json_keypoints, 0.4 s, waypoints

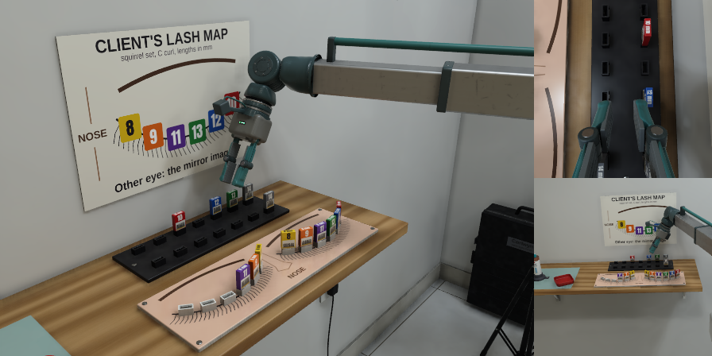R 891 426 95, -1 50 -87, 100 3 0, 22. Camera 215 1049 461, 63 -68 -37, -73 -68 -1
{"arm": {"points": [893.2, 366.2, 199.5, 870.4, 425.2, 95.3, 912.4, 426.3, 95.2]}}

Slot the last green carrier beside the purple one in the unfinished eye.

{"arm": {"points": [925.0, 336.9, 176.9, 903.8, 396.4, 72.8, 945.9, 396.5, 72.8]}}
